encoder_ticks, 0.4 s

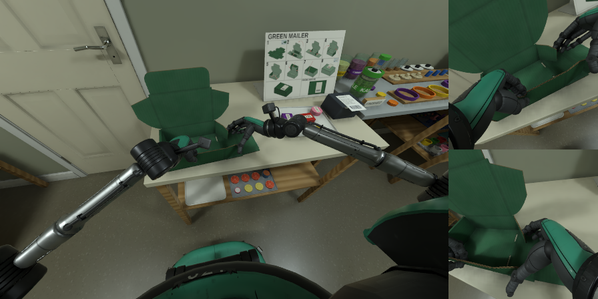R joints 36 62 -47 111 74 -31 49, 503 -129 56, -5 74 -67, 100 1 -6, 96, tips 15 -30 111, 21 96 126, 4 97 126, -13 94 121, -27 93 108. L joints 34 34 -52 128 14 -82 69, 436 19 53, 5 -27 -96, -100 -2 -5, 0, tips 15 -41 123, 21 -54 123, 4 -52 125, -12 -52 121, -27 -51 109. Torso joints 234. Base. Head -11 45. Camera 137 -16 477, 59 -14 -79, -19 -98 3
2457,2758,1514,3308,2891,1698,2610,96,15,-30,111,21,96,126,4,97,126,-13,94,121,-27,93,108,2437,2430,1460,3500,2205,1115,2837,0,15,-41,123,21,-54,123,4,-52,125,-12,-52,121,-27,-51,109,234,0,0,2048,1922,2559

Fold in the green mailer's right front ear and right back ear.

2456,2763,1514,3308,2916,1698,2583,96,15,-31,111,21,95,126,4,98,126,-13,94,121,-28,95,107,2434,2430,1458,3495,2202,1115,2840,1,16,-68,110,20,-43,118,4,-41,120,-12,-47,118,-26,-50,108,234,0,0,2048,1923,2559
